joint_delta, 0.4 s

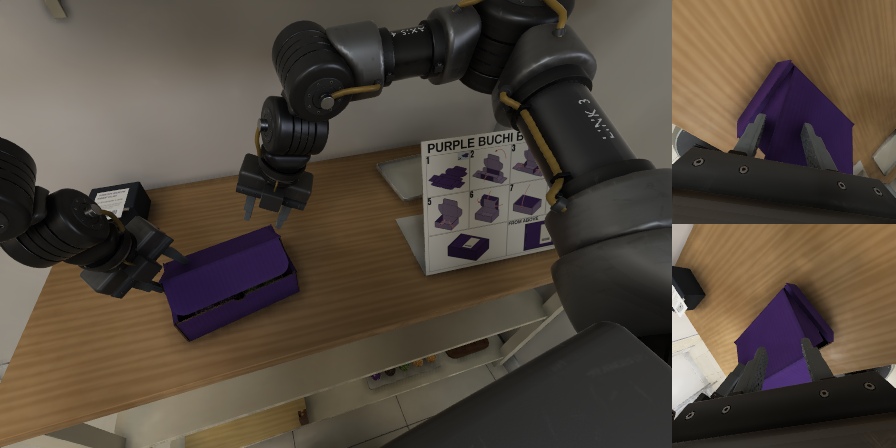R joints 109 23 -100 111 -64 1 25, 536 -71 196, 26 29 -92, -38 -85 -37, 47. L joints 107 27 -108 116 -59 -7 28, 527 116 139, 28 -24 -93, 46 -82 35, 50. Torso joints 747. Base. Head -24 46. Camera 123 -32 584, 64 -28 -72, -40 -91 0

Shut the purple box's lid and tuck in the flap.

R515453515610469388874500 L500500500501499500501499 B500500500 E501500
